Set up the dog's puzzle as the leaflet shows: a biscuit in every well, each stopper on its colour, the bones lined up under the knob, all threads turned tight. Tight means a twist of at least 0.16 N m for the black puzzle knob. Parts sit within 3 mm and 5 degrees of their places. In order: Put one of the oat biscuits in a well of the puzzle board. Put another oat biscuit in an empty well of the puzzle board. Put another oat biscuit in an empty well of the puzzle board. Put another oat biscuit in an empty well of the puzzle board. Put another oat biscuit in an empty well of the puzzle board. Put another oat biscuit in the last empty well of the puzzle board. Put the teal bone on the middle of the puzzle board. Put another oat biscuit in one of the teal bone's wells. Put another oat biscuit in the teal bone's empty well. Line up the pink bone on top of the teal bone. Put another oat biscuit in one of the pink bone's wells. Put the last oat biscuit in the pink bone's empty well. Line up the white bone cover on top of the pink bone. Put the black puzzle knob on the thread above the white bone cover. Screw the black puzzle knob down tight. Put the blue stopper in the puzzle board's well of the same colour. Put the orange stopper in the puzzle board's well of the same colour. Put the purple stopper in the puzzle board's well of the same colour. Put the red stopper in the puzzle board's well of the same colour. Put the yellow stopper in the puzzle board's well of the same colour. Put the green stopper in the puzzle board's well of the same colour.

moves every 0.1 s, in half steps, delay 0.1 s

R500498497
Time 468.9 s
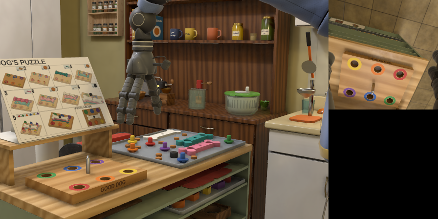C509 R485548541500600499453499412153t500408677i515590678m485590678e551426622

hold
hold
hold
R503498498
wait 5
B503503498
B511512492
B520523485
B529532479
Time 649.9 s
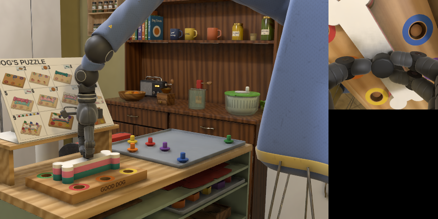C509 R438590574500600500488500599024t500474658i515519660m485520660e517427604

R501498499500610500500t500506497m500494497
R501498499500610500500i500494497m500493497
R500498497500610500500t500507497e499546550
R500498497501608501500
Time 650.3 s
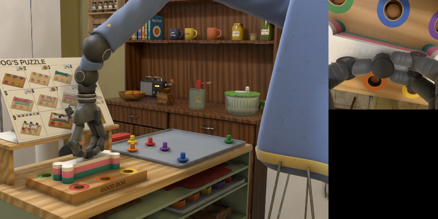C509 R439590575500600500565500576023t500474658i515519660m485520660e518435616

R500498497501606501500
R500498497500606503500
R500498497499604501500e499548538
R500498497500606500500
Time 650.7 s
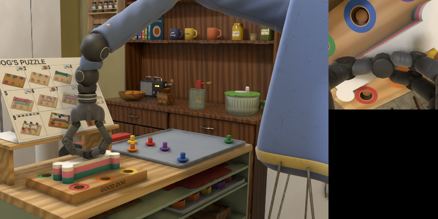C509 R439590574500600499600500497024t500474658i515519660m485520660e518445626

R500498497501606501500
R500498497501608501500
R500498497500604500500e499548524
R501498499500602500500
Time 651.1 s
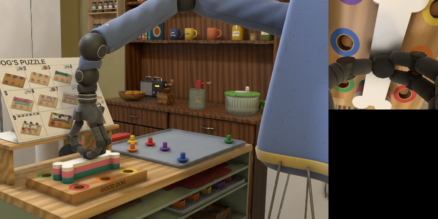C509 R439590574500600500568500427024t500474658i515519660m485520660e518455633

R501498499501602501500
R500498497501602501500e499546518
R500498497500602500500
R500498497500600500500e499542513
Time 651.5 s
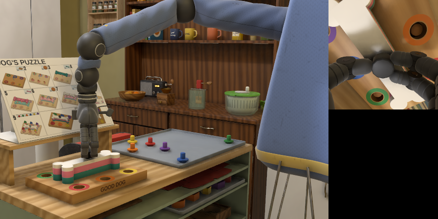C509 R439591574500600499499499400023t500474658i515519660m485520660e519464637

R501498499501602501500
R500498497501602501500
R500496497500600500500e497538506
R500496497500602500500
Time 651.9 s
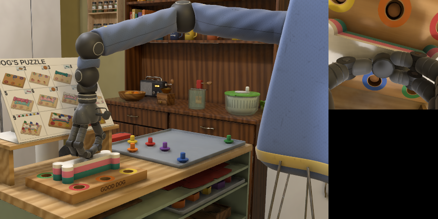C509 R439591574500600500430500428023t500474658i515519660m485520660e519473640

R500496497500602500500
R500496497500600500500e499536504
R500496497500598500500
R500496497501584501500e497510497
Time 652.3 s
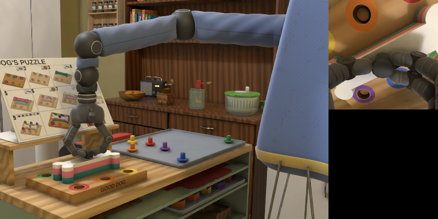C509 R439591574500600500400500494023t500474658i515519660m485520660e519480642

R501496496500568500500e497476492
R501498496500546500500e496468487
hold
Rt500505498i500495498m500494497
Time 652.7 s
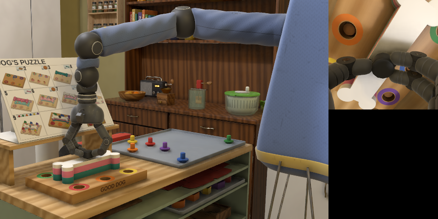C509 R439591574500600500402500521023t500474658i515519660m485520660e519476641

Rt500506497m500493496
hold
Rt500503499i500497499m500497499
Rt500499500i500501500m500500501
Rt500498500i500502500m500502500
Rt500497500i500503500m500503500
Rt500497500i500503500m500503500
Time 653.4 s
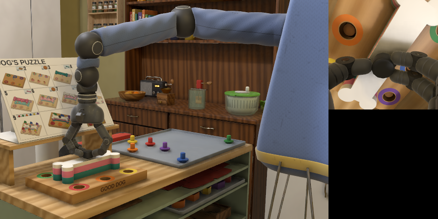C509 R439591574500600500402500521028t500472659i515521660m485522660e519476641

hold
Rt500501500m500502500
Rt500503500i500502500
R501496499500494500500t500499500i500505500m500504500e497490494
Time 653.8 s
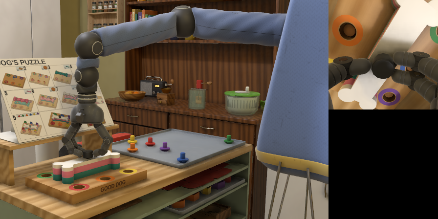C509 R439591574500600500402500520030t500471658i515524660m485524661e519476641

R501496499500482500500t500499500e497466489
R500496497500456500500e494454480
R501496496501426499500
R503496497500406500500m500501499
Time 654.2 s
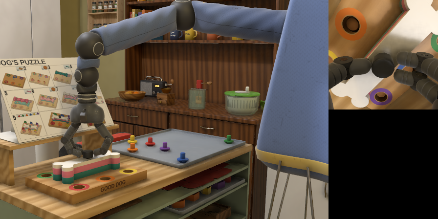C509 R439590574500600500402500479035t500470658i515528661m485528661e518467638

R501498499500400500500e500464486
R500498500500400500500
R500496497500406500500
R501496499500412500500e496484487
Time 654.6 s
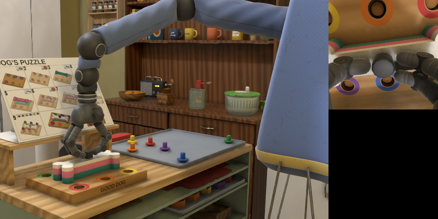C509 R439590574500600500441500419036t500470658i515528661m485528660e518459635

R501498499501410499500
R501500499501404499500
R501498496500398500500e497464475
R501496499500396500500
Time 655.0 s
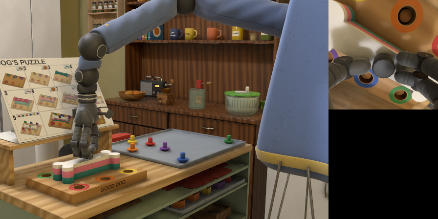C509 R439591574500600500500500400036t500470658i515528661m485528660e518452631

R501496499501396499500e497460469
R501498499501398499500e494462463
R499498499499396499500
R499498499499392499500e497460460
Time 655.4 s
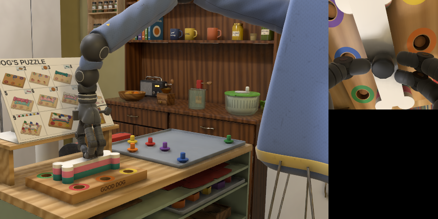C509 R439590575500600500571500429036t500470658i515528661m485528660e518443624

R501498499500392500500
R501496499500392500500
R500496497500392500500e496464451
R500498497500392500500
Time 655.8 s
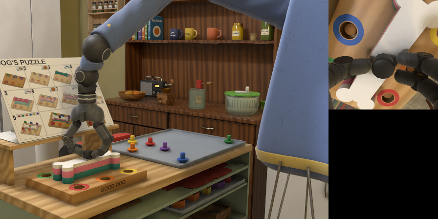C509 R439590575500600500600500502036t500470658i515528661m485528660e517433614

R500496497500390500500e497464443
R501498499500392500500
R501496499500392500500
R501498499500392500500e495478442
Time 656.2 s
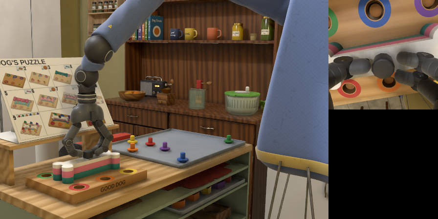C509 R438590574500600500566500575036t500470658i515528661m485528660e517425601

R501498499500396500500
R501498499499400499500e496494470
R500496497499406499500t500505500i500494499m500495500e496506501
R501498499500418500500e496516524
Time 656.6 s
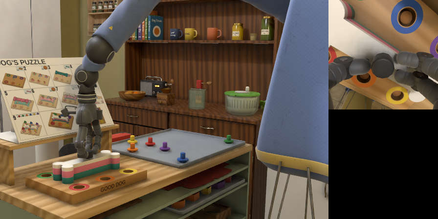C509 R438590574500600500490500599031t500472658i515526660m485526660e517422594

R501498499500432500500t500505500i500495500e496522535
R503498500500456500500t500498500i500495500m500495500e497520531
R503498500500476500500i500495500m500495500e499514518
Ri500495500e497516517
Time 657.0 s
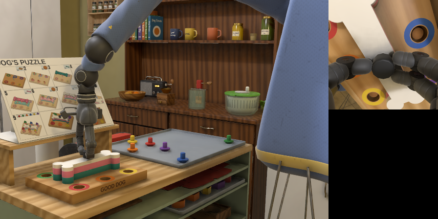C509 R438590574500600500462500592027t500472659i515520660m485521660e517424599

R503498497500502500500i500499500m500495500
R503498497500512500500t500503499i500499499m500499499
R503498497500526500500t500507498i500497498m500497498
R501500496501562501500t500509497i500494497m500495497e496522524
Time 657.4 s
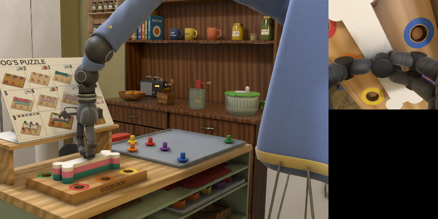C509 R438590574500600499470501595025t500473658i515520660m485520660e517426603

R501498499501596501500t500509497i500493497
R501498499500610500500i500491497m500493498
R501498499500610500500m500493497
R501498499500610500500
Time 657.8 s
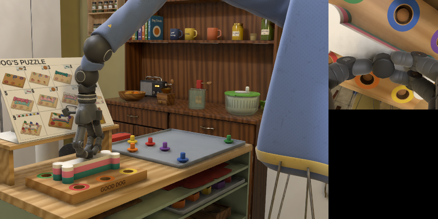C509 R439590575500600500545500590024t500474659i515520661m485520660e518433613

R500498497500608500500e497546545
R500498497501606501500
R500500497501606501500
R500498497499606501500
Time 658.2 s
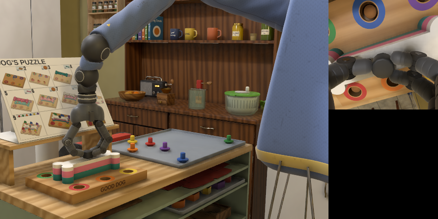C509 R439590575500600500598500521024t500474659i515520661m485520660e518442623

R500498497499606501500e500550537
R500500497500606500500
R500498497500606500500
R500498497501606501500e500548528
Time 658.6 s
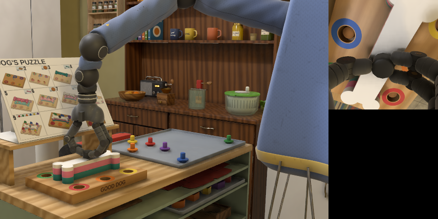C509 R439591575500600500588500453024t500474659i515520661m485520660e518452631

R500498497501604501500
R500498497501602501500
R500498497499602501500e500544520
R500498497499600501500
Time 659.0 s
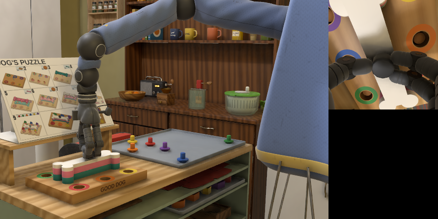C509 R439591574500600499522499402024t500474659i515520661m485520660e518461636

R500498497501600501500
R500498497501602501500
R500498497501602501500e499540510
R500498497500600500500
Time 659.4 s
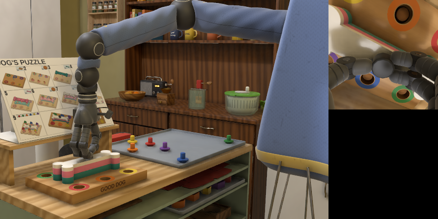C509 R439591574500600500448500414024t500474659i515520661m485520660e519470640

R500498497500602500500
R500498497500602500500
R500498497501600501500e499534504
R500498497501598501500
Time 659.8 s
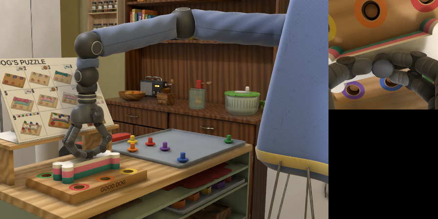C509 R439591574500600500406500465023t500474659i515519661m485520660e519478642

R500498497500590500500e497514497
R501498499500574500500e496482490
R501498499500550500500e497472492
R501498499500522500500
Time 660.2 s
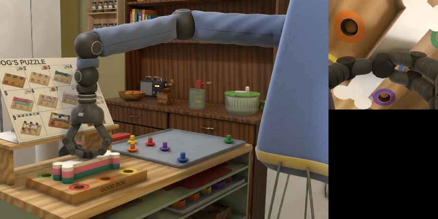C509 R439591574500600500402500519023t500474659i515519661m485520660e519477641

hold
Rt500507497i500493496m500495498
R501498496501500499500t500508497i500492496m500494498
Rt500508496
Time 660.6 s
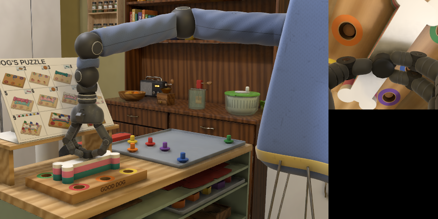C509 R439591574500600500402500521024t500474659i515520661m485520660e519476641

Rt500507497
R501498499t500504498i500496498m500497499
Rt500501500i500499500m500499500
Rt500499500i500501500m500501500
Rt500497500i500503500m500503500
Rt500496500i500504500m500504500
hold
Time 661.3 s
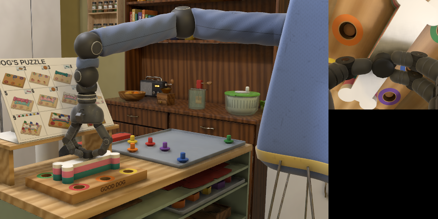C509 R439591575500600500402500521028t500472659i515522661m485522660e519476641

Rt500499500i500503500m500503500
Rt500502500i500503500
R501496496500494500500t500500499i500504499m500504499e499490496
R501496496500484500500e497468489
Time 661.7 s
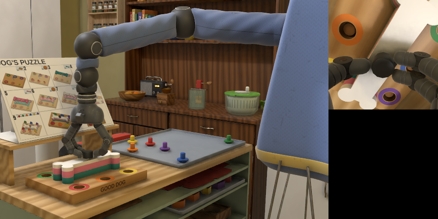C509 R439591574500600500402500519033t500471659i515526661m485526660e519475641

R500496497500462500500t500499500e499458487
R501498496500432500500m500501500e497458483
R503498497500410500500t500501500
R501496499500400500500t500501500
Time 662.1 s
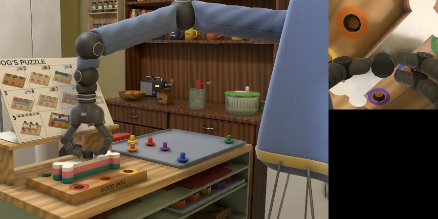C509 R439591574500600500402500482036t500470659i515528660m485528660e518466637

R501498499500400500500e497466483
R501498499500406500500
R500498497500412500500e497484489
R500496497501410499500
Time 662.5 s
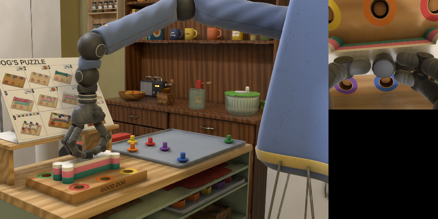C509 R439591575500600500438500422035t500471659i515528660m485528660e518459635

R501498499501404499500
R501498499500400500500e497462475
R501498499500398500500
R500496497500396500500
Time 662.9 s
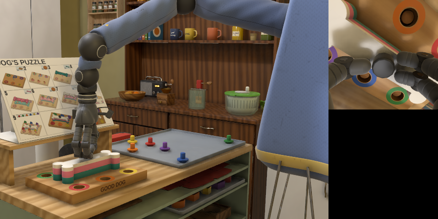C509 R439591575500600500516500401035t500471659i515528660m485528660e518450630

R500498497500398497500e496462465
R500498500501398499500
R501498499500394500500e497458460
R500496497500392500500
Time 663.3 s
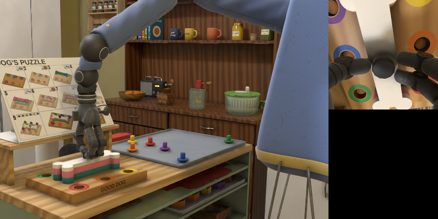C509 R439591575500600500581500441035t500471659i515528660m485528660e518441622

R500496497500390500500
R503498497500390500500e497462452
R501498499500390500500
R499496499500392500500
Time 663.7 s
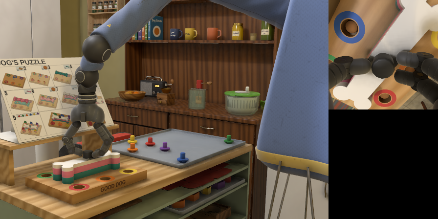C509 R439591574500600500598500519035t500471659i515528660m485528660e517431611

R499496499499392499500e495472445
R501498499500392497500
R501498499500392500500
R501498499500394500500
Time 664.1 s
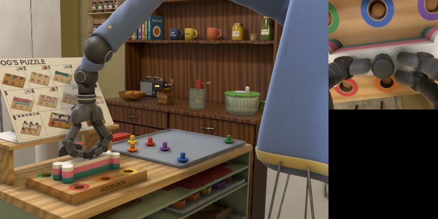C509 R438591574500600500554500584035t500471659i515528660m485528660e517424598

R501496499500398500500e497490466
R501496496500404500500t500503500i500497500m500497500e496502490
R501498499500418500500t500505500i500495500m500495500e497512520
R503500500500430500500i500495500e496522535
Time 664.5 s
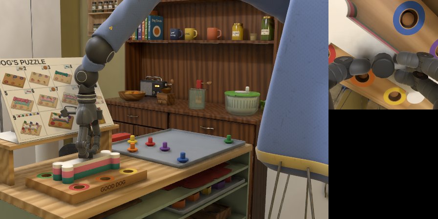C509 R438590574500600500485500599031t500473659i515526660m485526660e517423595

R503498500499452499500t500499500i500495500m500495500e497520531
R500496500500472500500i500495500m500495500e497516520
R501498499i500495500m500495500e496516518
R503498497500500500500i500495500m500495500e497516520
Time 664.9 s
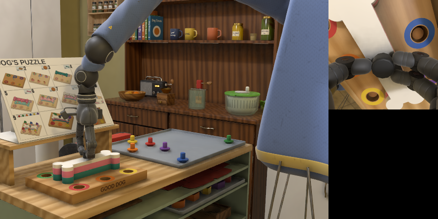C509 R438591574500600500462500592027t500472659i515521660m485521660e517425600

R503498497500510500500t500501500i500499500m500499500e496514510
R503500497500520500500t500505499i500498499m500498499e496510501
R503500497500552500500t500508497i500497498m500496498
R503500497500590500500t500509496i500495497m500494497
